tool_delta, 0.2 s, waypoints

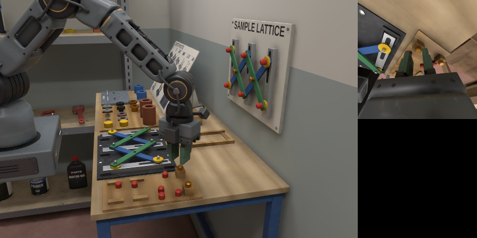R 1 373 730, -1 100 0, 85 1 -52, 24. Base. Camera 440, 0 34 94, 100 0 0

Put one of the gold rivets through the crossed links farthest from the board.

R500502503499500500500 B500500500
